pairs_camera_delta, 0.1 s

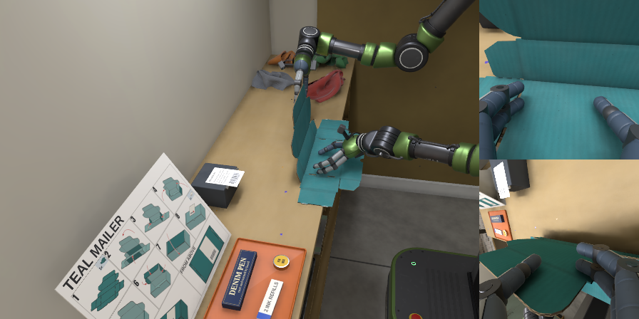R 197 -203 1353, -12 99 -1, 28 4 96, 44, tips 0 -32 146, 12 30 146, -12 28 147. L 269 1 1332, -79 39 48, 25 -51 83, 88, tips 0 53 145, 12 -52 147, -12 -52 147. Base. Camera 1674, -10 -81 -58

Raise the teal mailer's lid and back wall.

R: position x=+32 y=+40 z=+16 rotation rx=+0.1 ry=-2.3 rz=-2.4 grip=+1 thumb thumb_x=+0 thumb_y=+0 thumb_z=-1 index index_x=+0 index_y=+0 index_z=+0 middle middle_x=+0 middle_y=+1 middle_z=+0 | L: position x=+2 y=+5 z=+2 rotation rx=-1.0 ry=+0.6 rz=-0.2 grip=+2 thumb thumb_x=+0 thumb_y=+1 thumb_z=+0 index index_x=+0 index_y=+0 index_z=+0 middle middle_x=+0 middle_y=+0 middle_z=+0 | base forward=+0 left=+0 turn_left=+0.0
